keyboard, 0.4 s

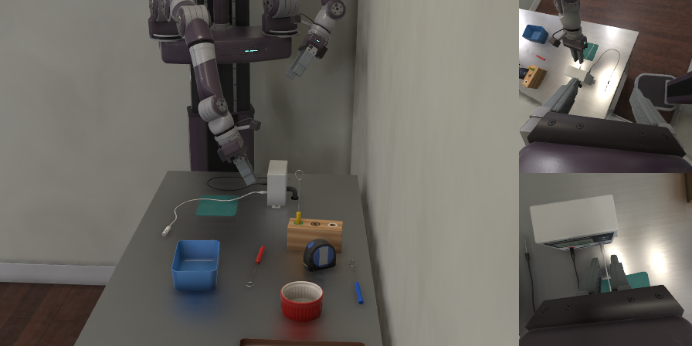R -28 745 1864, 46 88 -14, -8 -11 -99, 21. L 104 501 2112, -54 77 -34, -16 31 94, 94. Base. Camera 817, 0 36 93, 100 0 0

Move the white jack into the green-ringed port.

R> d21 f15 w2 k4 e3 j14 L> d1
